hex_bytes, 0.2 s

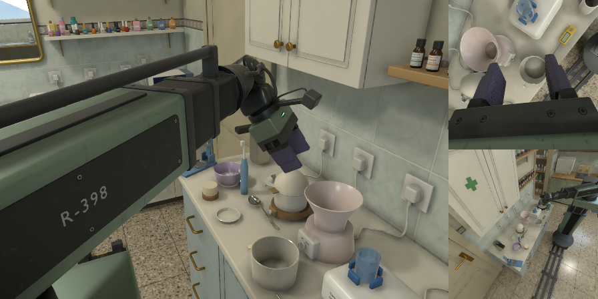R 133 291 594, 55 82 -13, -42 13 -90, 56. Base. Camera 652, -1 42 91, 100 3 0

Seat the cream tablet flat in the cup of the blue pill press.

6C268A66D91C9A0618677800800800
